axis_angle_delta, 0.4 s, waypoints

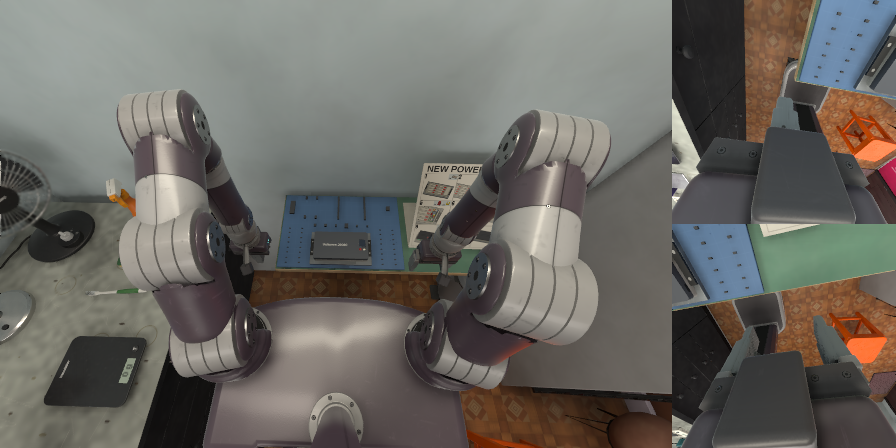R 296 -255 1001, 0 1 -100, 2 -100 -1, 80. L 314 240 986, 0 0 -100, 1 -100 0, 0. Base. Camera 8 1 1723, 50 2 -86, 3 -100 0

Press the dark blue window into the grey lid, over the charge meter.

right position: -0.2 -0.1 -0.1; rotation: -0.51 0.21 -0.84 1.0
left position: 0.1 0.1 -0.1
base: 0.0 0.0 0.0
